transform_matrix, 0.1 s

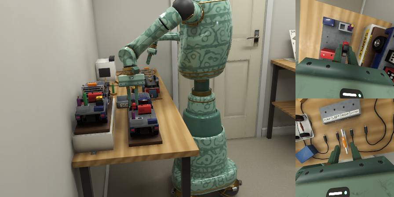R 434 -366 913, 30 10 -95, 32 -95 0, 34. L 264 664 953, -10 30 -95, 95 31 0, 17. Base. Camera -58 1711 1348, 23 -92 -33, -97 -22 -6
right matrix: 0.899 0.319 0.301 0.434 0.303 -0.948 0.099 -0.366 0.317 0.002 -0.948 0.913; gripper: 0.034
left matrix: -0.295 0.950 -0.102 0.264 0.903 0.312 0.296 0.664 0.313 -0.005 -0.950 0.953; gripper: 0.017
base: 0.000 0.000 0.000

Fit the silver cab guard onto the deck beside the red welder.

left matrix: -0.295 0.950 -0.101 0.264 0.903 0.312 0.297 0.664 0.313 -0.004 -0.950 0.950; gripper: 0.012
